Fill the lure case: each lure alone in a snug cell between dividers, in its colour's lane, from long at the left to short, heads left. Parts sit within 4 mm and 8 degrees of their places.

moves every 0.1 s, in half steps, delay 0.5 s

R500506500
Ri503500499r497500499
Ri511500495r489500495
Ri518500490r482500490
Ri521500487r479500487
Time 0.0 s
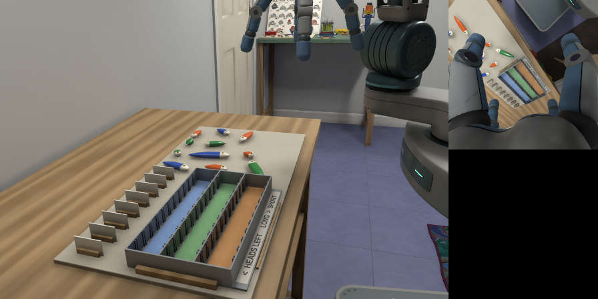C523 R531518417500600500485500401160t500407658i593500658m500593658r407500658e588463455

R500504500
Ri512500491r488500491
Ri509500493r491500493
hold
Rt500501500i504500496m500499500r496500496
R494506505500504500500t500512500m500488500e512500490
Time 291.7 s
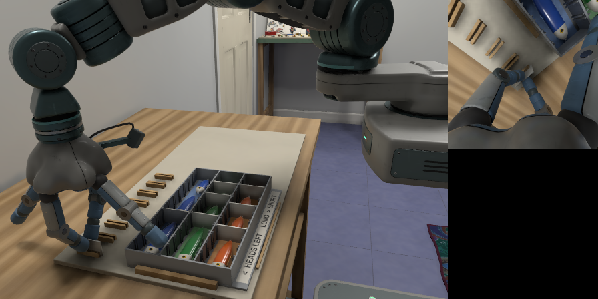C523 R444579367503600499469500405000t500492658i623500639m500510658r376500638e501492403

R536466533
R559484558i499500501e540444560
R580494579
R592500590
R597502593
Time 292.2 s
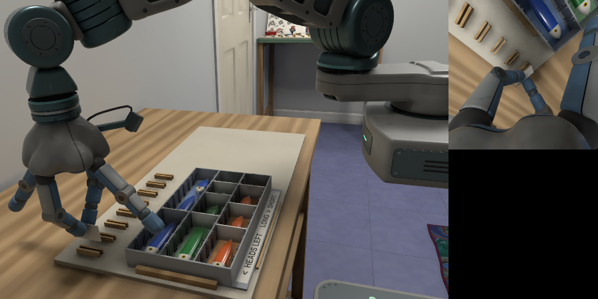C523 R444571368502600499469500405000t500491657i620500642m500510657r379500641e503488404

R593508592i502500498
R588516588
R572520570
R550520547i498500501
R526516525
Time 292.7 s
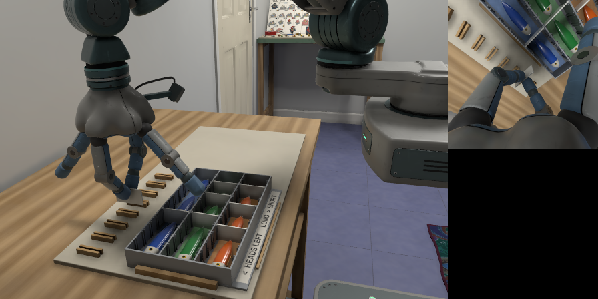C523 R458566381502600499469499405000t500491657i619500643m500510657r379500641e515472419

R509510511
hold
R500502500
hold
hold
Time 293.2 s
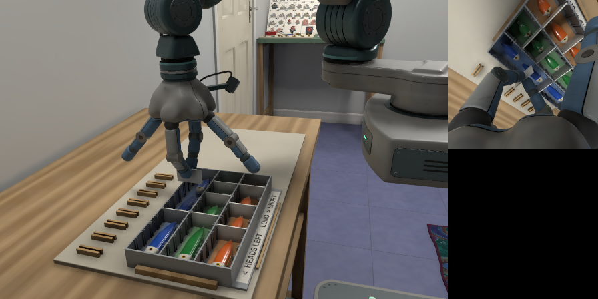C523 R481569403502600499469499405000t500491657i620500642m500510657r379500641e529462434

R501504502
R500508503
R500510503
R500512500
R500518500
R500522500
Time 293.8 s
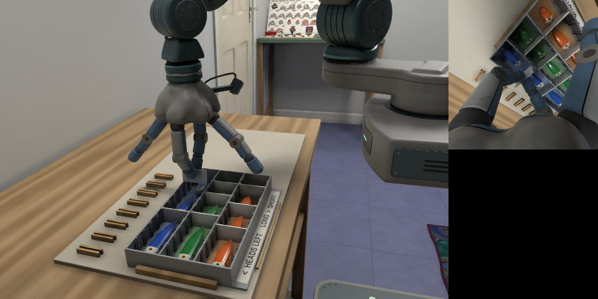C523 R482570405503600499469500405000t500491657i617500643m500510657r379500641e529461435

R500526500
R500526500
R501522502
R500514500500498500500t500501500
R500508500m500499500
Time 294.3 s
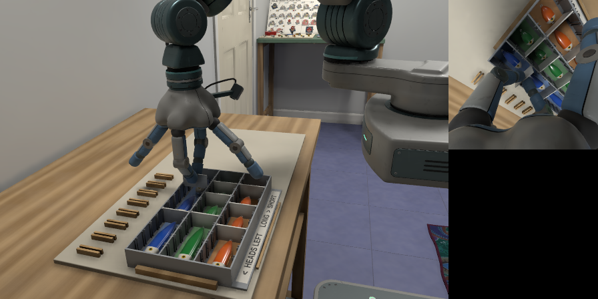C523 R482573405503600499469500405000t500491657i617500643m500510657r379500641e528462434

R500504500500500500500t500499500m500501500
Rt500497500m500504500
Rt500495500m500505500
Rt500495500i501500499
Ri504500497m500502500r498500499
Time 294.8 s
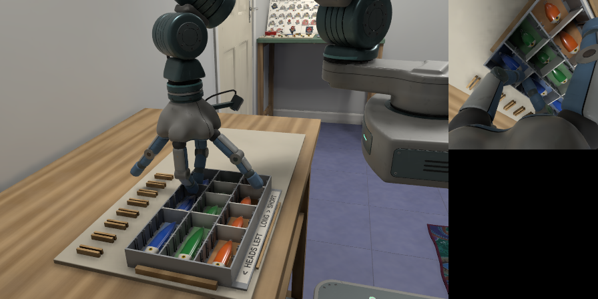C523 R482578405503600499470500405000t500491657i617500643m500510657r379500641e526465433

Ri505500497r498500498
Rt500499500i504500497
Ri503500498r498500498
hold
Ri501500499
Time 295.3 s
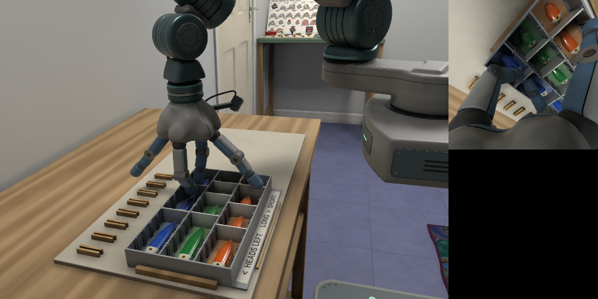C523 R482578405503600499469500405010t500486658i618500643m500515657r379500641e526465433

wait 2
R502490499
R507480496500498500500t500504500m500497500
R525482487500490503500t500502499i499500501m500498499r501500501
R546488474498482504500t500503500i501500499m500497500r500500499
R570496462495474507500t500502499i499500500m500498499r501500501
R583500456495470507500t500501501i501500499m500499501r499500499
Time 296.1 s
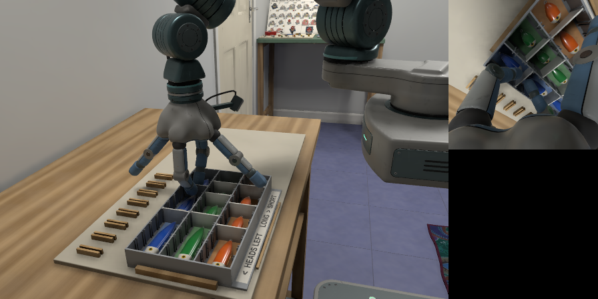C523 R482578405503600499469500405011t500485658i624500639m500515657r376500638e526465433

R568502463497476505500t500501499i499500501m500498499r501500501
R543502474497484503500t500499500i501500499m500501500r500500499
R519502489498492501500t500500501m500500501
R507502496t500500501r499500499
hold
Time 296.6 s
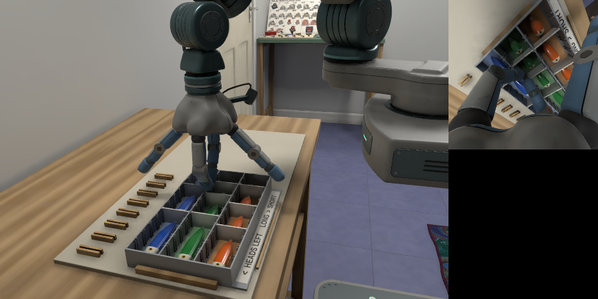C523 R491574400500600498481498402005t500488657i623500639m500512657r377500639e533460433

Rr500500501
Rr500500501
R504508502500516500500
R513522502503542503500
R516528500504548505500e508510488
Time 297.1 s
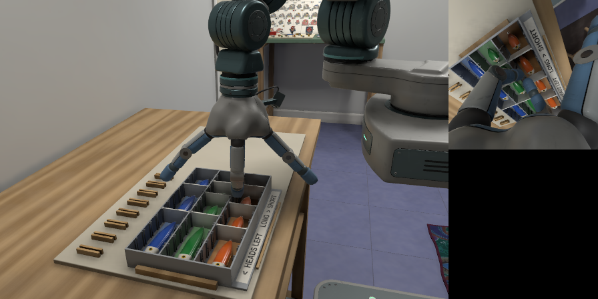C523 R502574394497600496494495400005t500488658i624500638m500512658r377500638e539457432

R510524499e505508490
R504514502500510500500
R503508500500506500500
R507508499500506500500
R508508501500506500500
